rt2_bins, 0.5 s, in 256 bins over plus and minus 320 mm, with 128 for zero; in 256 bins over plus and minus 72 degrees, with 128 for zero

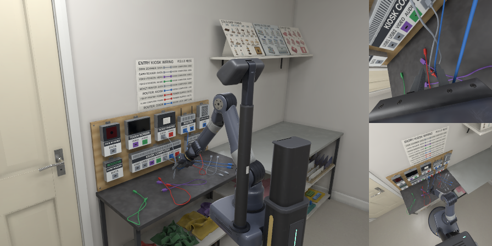R 527 169 107, 55 37 -75, 7 -91 -40, 29. Base. Camera -830 841 820, 85 -46 -27, -47 -88 0

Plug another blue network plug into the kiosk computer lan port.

0 129 137 127 116 127 125 191 128 128 128
